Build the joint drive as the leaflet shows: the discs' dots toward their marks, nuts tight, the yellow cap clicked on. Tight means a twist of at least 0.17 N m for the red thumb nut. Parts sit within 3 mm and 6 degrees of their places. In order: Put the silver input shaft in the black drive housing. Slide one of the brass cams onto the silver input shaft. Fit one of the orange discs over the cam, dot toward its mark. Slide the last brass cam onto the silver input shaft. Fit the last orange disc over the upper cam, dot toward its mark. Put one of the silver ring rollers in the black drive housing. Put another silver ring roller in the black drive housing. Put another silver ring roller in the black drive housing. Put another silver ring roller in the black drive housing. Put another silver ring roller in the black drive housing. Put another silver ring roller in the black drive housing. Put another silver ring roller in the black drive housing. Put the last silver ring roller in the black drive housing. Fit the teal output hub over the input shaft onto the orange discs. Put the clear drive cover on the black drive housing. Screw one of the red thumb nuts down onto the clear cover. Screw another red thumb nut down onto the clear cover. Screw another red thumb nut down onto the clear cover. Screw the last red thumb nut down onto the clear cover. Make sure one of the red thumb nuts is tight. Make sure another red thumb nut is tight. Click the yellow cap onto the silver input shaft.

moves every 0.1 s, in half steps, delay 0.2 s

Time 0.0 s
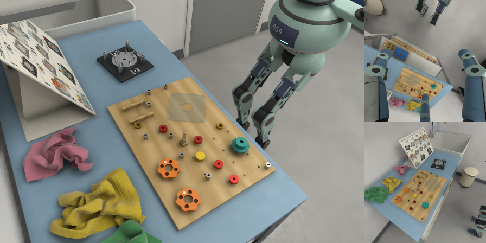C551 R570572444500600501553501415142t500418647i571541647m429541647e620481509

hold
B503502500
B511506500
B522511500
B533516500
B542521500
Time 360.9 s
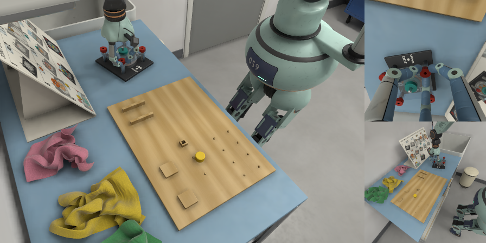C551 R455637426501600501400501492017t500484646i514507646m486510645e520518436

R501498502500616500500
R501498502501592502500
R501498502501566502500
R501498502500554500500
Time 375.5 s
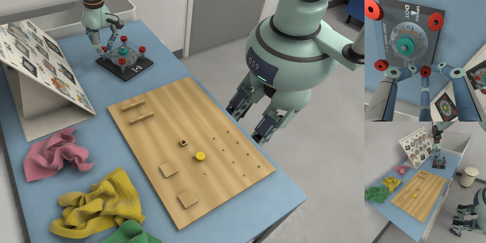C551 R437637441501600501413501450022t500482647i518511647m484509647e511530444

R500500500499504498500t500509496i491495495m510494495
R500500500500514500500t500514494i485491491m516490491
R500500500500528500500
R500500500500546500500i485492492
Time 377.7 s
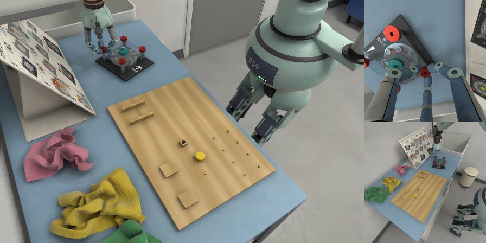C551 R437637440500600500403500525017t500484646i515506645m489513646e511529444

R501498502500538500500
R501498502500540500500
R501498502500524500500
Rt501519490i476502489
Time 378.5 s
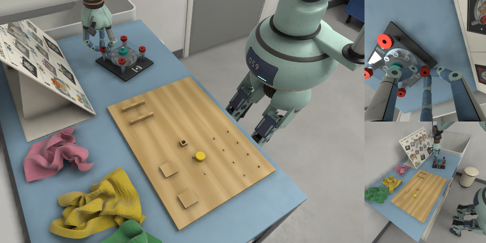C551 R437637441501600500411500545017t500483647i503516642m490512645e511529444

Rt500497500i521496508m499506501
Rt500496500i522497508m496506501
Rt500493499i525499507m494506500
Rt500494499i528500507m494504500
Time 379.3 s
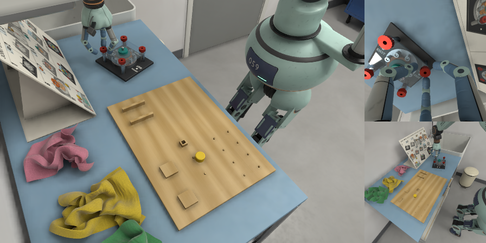C551 R437637440500600500411500546037t500474646i527513647m480514646e511529444

Rm499499500
hold
Ri498500500
hold
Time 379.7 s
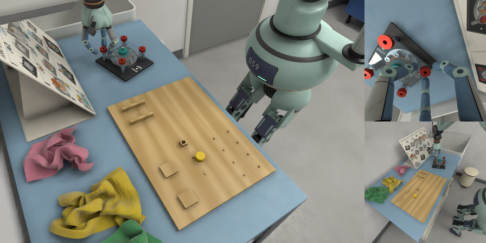C551 R437637441500600500411500546035t500474646i523512646m479512647e511529444

hold
R500502500
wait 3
R504484503500494500500
R509468509500482500500
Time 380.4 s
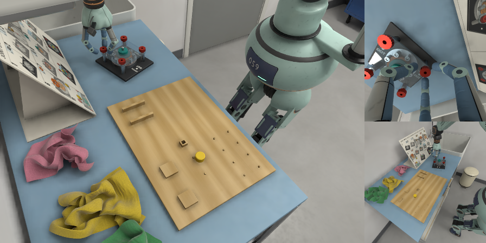C551 R437637441500600500411500546034t500474646i522513647m478512647e511529444

R524470528500456500500
R539482548502428499500
R543490556500414500500
R545498555500410500500
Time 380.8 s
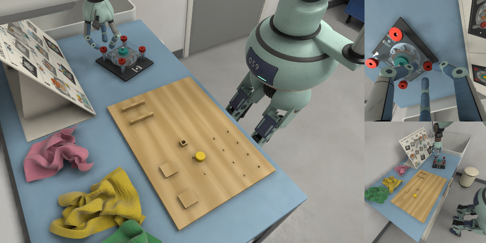C551 R439633443500600500405500530034t500474646i522513647m478512647e514525445

R542512550502418499500
R536522542502432499500
R520524526500458500500
R507524510500482500500
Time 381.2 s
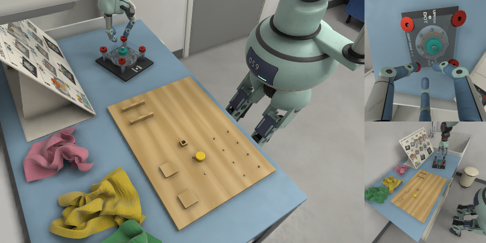C551 R449633455500600500405500468034t500474646i522513647m478512647e518517450

R501516502
hold
hold
hold
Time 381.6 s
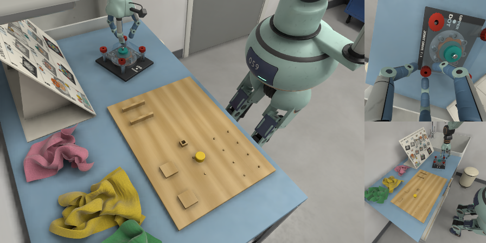C551 R452637458500600500414500450034t500474646i522513647m478512647e518518452

R502500499t500510500i496498500m505498500
R502500499500502500500
Rt500505500i496497500m505497500
Rt500503500i496497500m505497500
R500500500500502500500t500500499i496497500m504497500
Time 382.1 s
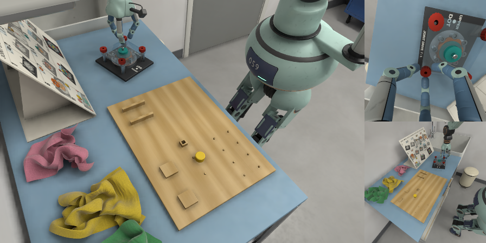C551 R452637458500600500413500450026t500481647i519511647m481511647e518518452

R500500500500504500500t500501500i498499500m501499500
R500500500500514500500t500507497i491495495m509495495
R500502500500528500500t500514494i483491490m517490490
R500502500500546500500t500518490i477488485m523487484
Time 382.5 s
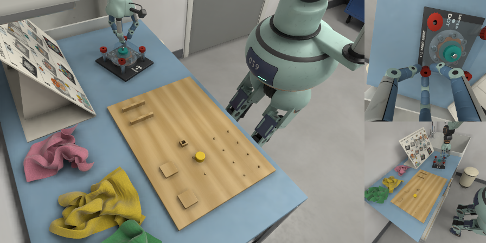C551 R452637458500600500412500452021t500482646i517509647m484509647e518518452

R500500500500560500500i478489486m521487486
R500500500500564500500t500517491m519486487
R499498498500564500500m517484487
R499498498500554500500i476494487m516481487
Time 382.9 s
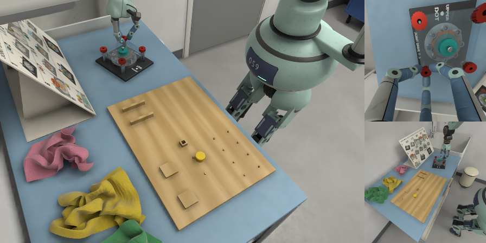C551 R452637459500600500402500481018t500484646i517507646m488511646e518518452

R500498500500544500500i476497488m515479487
R500498500500526500500i476499488m514477487
Rm513475487
Ri475501488m512474486
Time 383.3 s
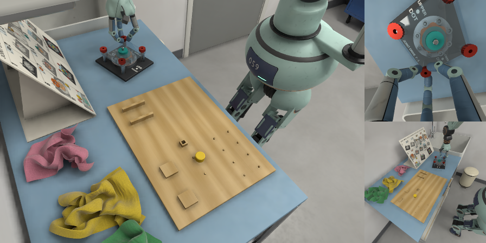C551 R452638458501600501402500522017t500484646i517503645m490514645e518518452

hold
Ri474502488m512473486
Ri474503488m512473486
hold
R498496501t501516491i473503487m517482486
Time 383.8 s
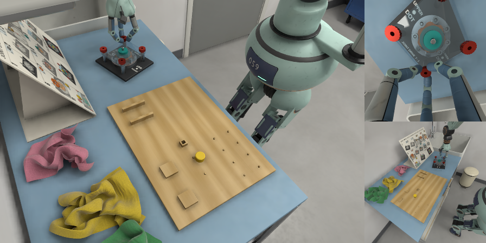C551 R452638458501600501403501525017t500484646i517503645m488511646e518518452

Rm519488487
Rt501513493i474497486m512505497
R495498507i478494488m516506495
hold
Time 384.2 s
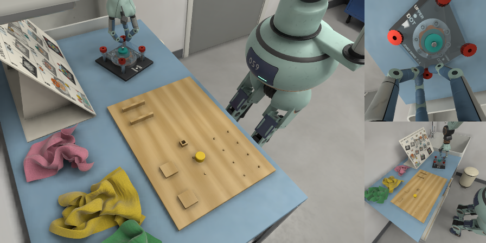C551 R452637457501600501403501525011t500489643i513508645m490491639e518518452

hold
Rt500506497i488496494m509501497
Rt500501500i499500499m501500500
Rt500498500i501501500m498501500
Rt500496500i503502500m496502501
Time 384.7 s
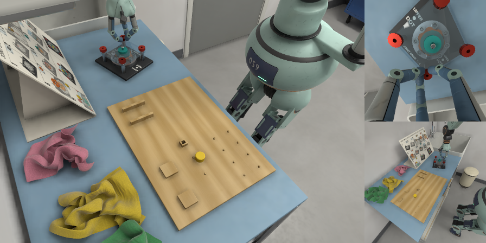C551 R452637457501600501403501525009t500491643i512509645m490492639e518518451

R498500505t500491500i507505500m492508503
Rt500489501i508506500m491512505
Rt500489502i509506500m489513505
Rt500493502i504502501m492517506
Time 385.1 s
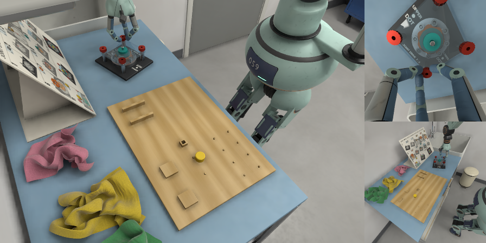C551 R452637458501600501403500526020t500484644i517511646m485495641e518518452

Ri501499501m496514504
Rm500508502
Rm501502500
hold
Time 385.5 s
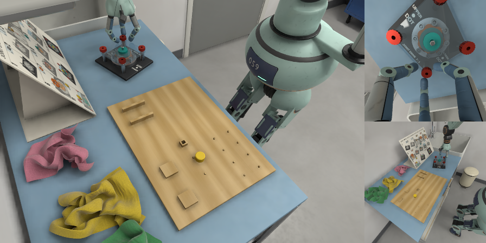C551 R452637458501600501403500525037t500475646i523514646m476512647e518518452

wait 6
R500502500
hold
hold
hold
R495500503t500502500i496498499m504498499
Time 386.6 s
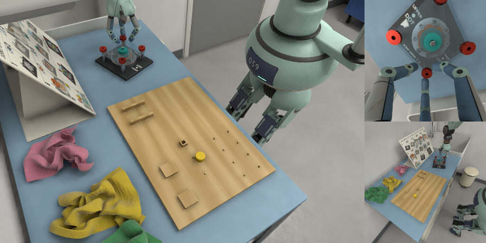C551 R452637458501600501403500525036t500475646i522513647m477513647e518518452

R492502506t500510496i487492494m514492494
Rt500505498i493496497m507496497
Rt500512495i485491493m515492493
Rt500495503i506504503m494504503
Rt500493504m493505504
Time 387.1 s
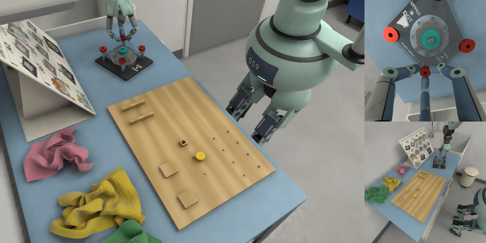C551 R451637459501600501403500525021t500481644i516509644m485509644e517519452

Rt500496502i502501501m497502502
R500500500500502500500t500508497i489494496m510494496
Rt500517492i479488489m521488489
Rt500504501i498499501m503498501
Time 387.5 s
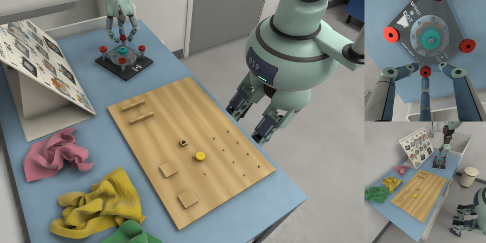C551 R451637459501600501403500526030t500477647i519511646m480512646e517519452

Rt500499501i499499500m501500500
R500500500500502500500t500506498i491494496m509495496
R500502500500504500500t500514492i481489488m518490488
R500502500500512500500t500515492i479488487m519489487
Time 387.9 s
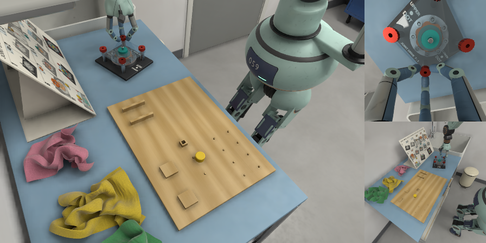C551 R451637459500600501404500526021t500481646i516509646m485509646e517519452

R502500499500520500500m518489488
R500500500500534500500m517489489
R500500500500544500500
R500500500500542500500i480491488
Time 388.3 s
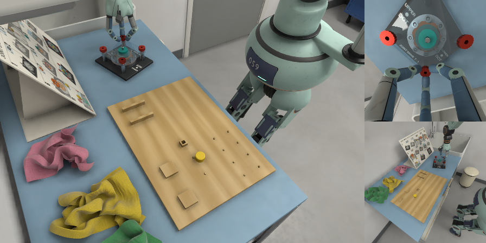C551 R451637459501600501407500537018t500483645i515508645m487509644e517519452

R500500500500534500500i479493488m515486489
R502500499500520500500t500512494i481495490m512486491
Rt500513493i478495488m514483489
Ri478496488m513483489
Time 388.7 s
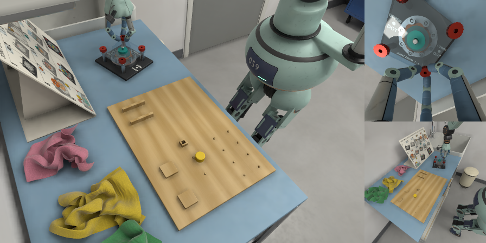C551 R451638459501600501421500562017t500483645i516505645m489512644e517519452

Rm513482489
R500498500500504500500i477497488
R500498500500518500500
R500500500500530500500i477498488m512481489
R500500500500524500500
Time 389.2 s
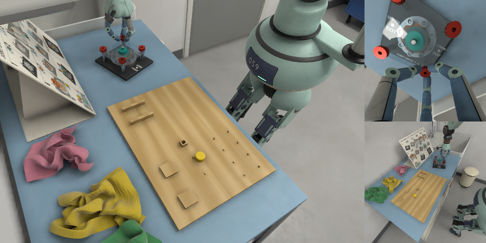C551 R451638459501600501424500565017t500483645i516505644m488512644e517519452

Ri477500489m511478489
hold
Ri476501489m510477489
R503498501500504500500
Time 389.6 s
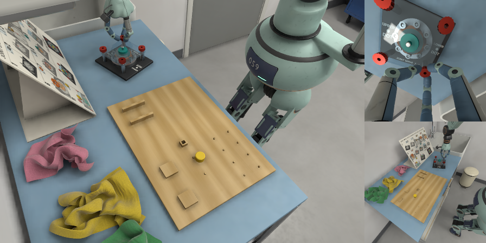C551 R451638459501600501432500574017t500483645i516504644m489512644e517519452

R503498501500520500500i475502488m510476488
R500500500500532500500
R500500500501524502500i474503487m515483488
hold
R501500502500504500500t501512494m517486489
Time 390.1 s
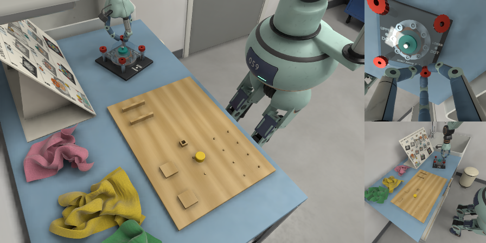C551 R451638459501600501441500581018t500483644i516505645m484505645e517519452

Rt501511495m518494491
R498498505t501507497i481497491m513497494
Rt500502499i493500498m505499498
Rt500499500i501500500m499500500
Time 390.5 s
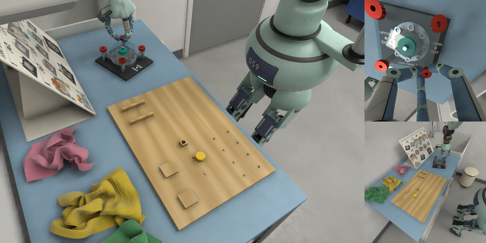C551 R451638458500600501445500583016t500486644i516507645m484498643e517519452

R497498504t500497500i502502500m497501500
Rt500496500i503504500m495502500
Rt500492501i504507501m493508502
Rt500491501i504507501m495512502
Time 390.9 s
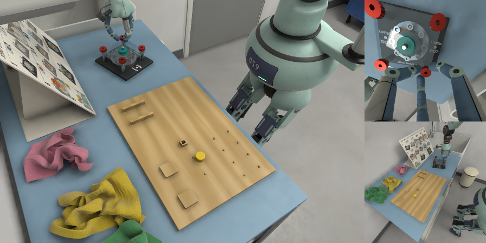C551 R451637459500600501445500584022t500482645i519506645m482498643e517519452

Ri503504501m497511502
Rt500497501i502502501m499508502
hold
Rm500503501
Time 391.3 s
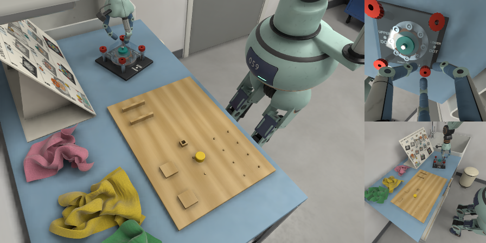C551 R451637459500600501445500584036t500473646i523513646m477510645e517519452

hold
hold
R500482500t500499500i501501500m499501500
R504466495
R517464473500494500500
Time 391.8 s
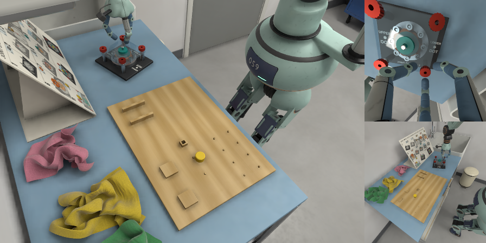C551 R451637459501600501445500584038t500473646i523513647m477513647e517519452

R532472445500490500500
R541486424500486500500
R548500411500482500500
R551508408499482498500
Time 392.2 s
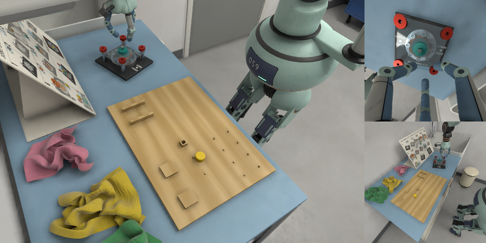C551 R455630451500600501441499581040t500472646i524514647m476514647e522513449

R553510407499482498500
R553510407500482500500
R551510408500484500500
R553508407499482498500
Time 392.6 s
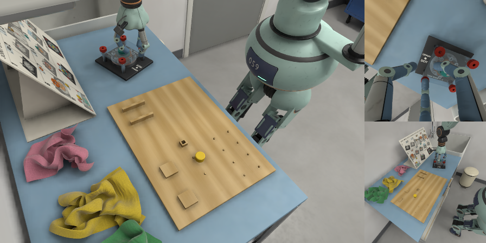C551 R466632431500600501431499572040t500472646i524514647m476514647e528508440

R553510407499482498500
R553510407497482499500
R551508408497482499500
R552508410499482498500
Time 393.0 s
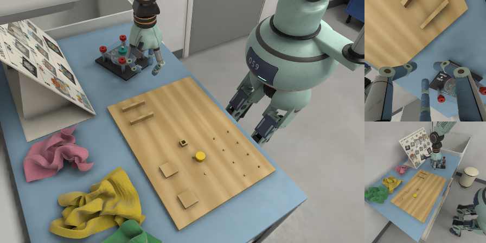C551 R478634411500600501422499562040t500472646i524514647m476514647e533506430

R553510407500482500500
R552510405498482501500
R553508407497484499500
R551508408499484498500
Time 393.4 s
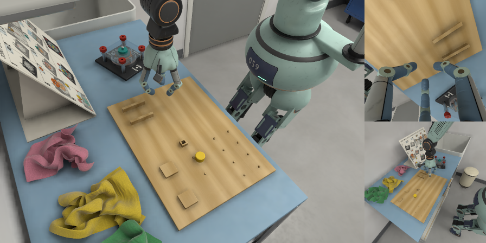C551 R489636391500600501414499551040t500472646i524514647m476514647e537506421

R551510408499482498500
R553510407500482500500
R553508407498482501500
R552510410497482499500
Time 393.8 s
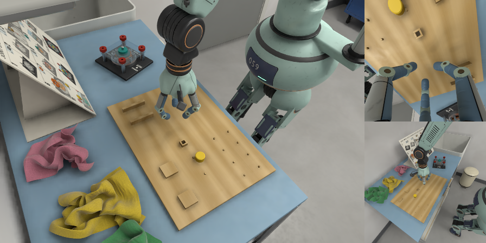C551 R500638371500600501408499539040t500472646i524514647m476514647e542509410

R549510413499482498500
R543510423499486498500
R535512437497488499500
R521514462498492501500
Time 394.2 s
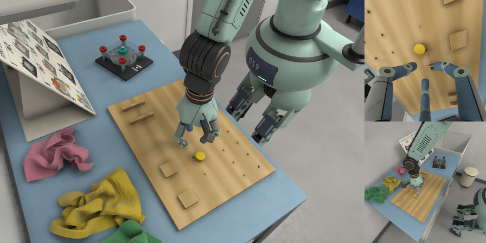C551 R511640351500600501404499527040t500472646i524514647m476514647e546513400

R511516483
R503510494
hold
hold
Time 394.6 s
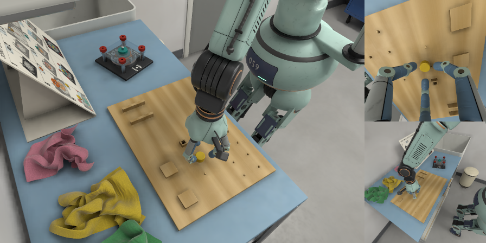C551 R516643344499600501403499522040t500472646i524514647m476514647e548517394

hold
R501512502
R501522502
R501524502
R500518500
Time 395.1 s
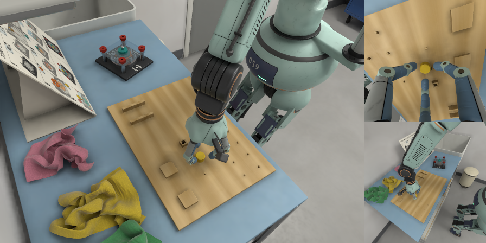C551 R516645344500600501403499522040t500472646i524514647m476514647e548517394

R500510500
hold
hold
Rt500505500i495497500m505497500
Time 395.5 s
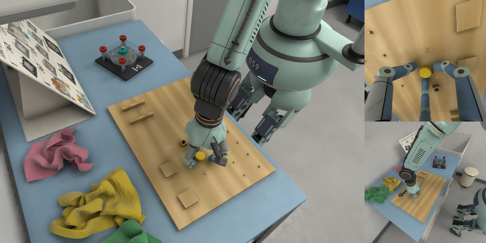C551 R516648344500600501403499522040t500472646i524514647m476514647e547520393

Rt500511500i490494500m511494500
Rt500511500i490494500
Rt500502500i497498499m503498499
Rt500504498i493496496m507496496
Rt500508496i489494494m511494494
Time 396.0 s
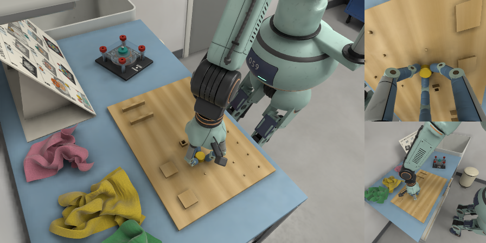C551 R516648344500600501403499522023t500481647i517510647m483510647e547520393

Rt500510496i488493494m512493494
Ri489494495
hold
hold
